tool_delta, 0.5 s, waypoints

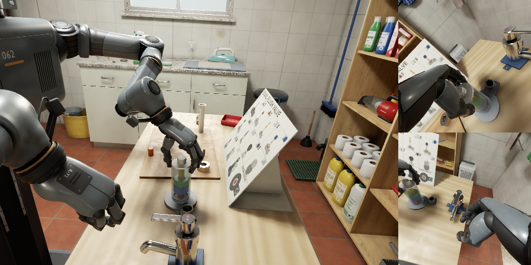R -164 330 357, -13 92 37, 96 21 -19, 22, tips 17 28 124, 25 66 125, 6 66 125, -13 40 67. L -32 388 613, 2 100 3, -97 1 23, 49, tips 17 -15 123, 27 -80 125, 6 -81 124, -14 -43 56. Base. Camera 520, 2 42 91, 100 -5 0

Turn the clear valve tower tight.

R499501500500500500501t500500500i500501500m500500500r500500500 L498502505504500609485t503477496i499512499m500512498r500500500 B500500500
